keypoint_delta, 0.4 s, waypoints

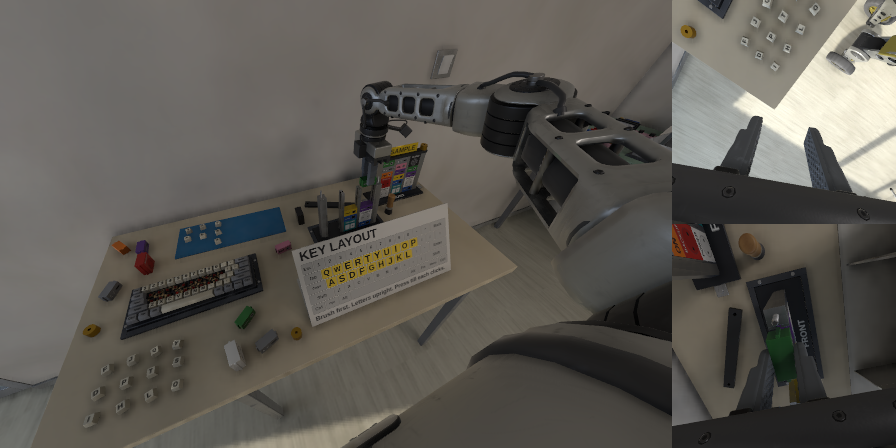R 92 364 552, 0 100 0, 38 0 -92, 21. L -454 298 -6, 0 100 0, 71 0 -70, 44. Base. Head -25 45. Camera 557, 0 71 71, 100 0 0

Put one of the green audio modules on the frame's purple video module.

R500508499508499481491499519 B500500500 E501500
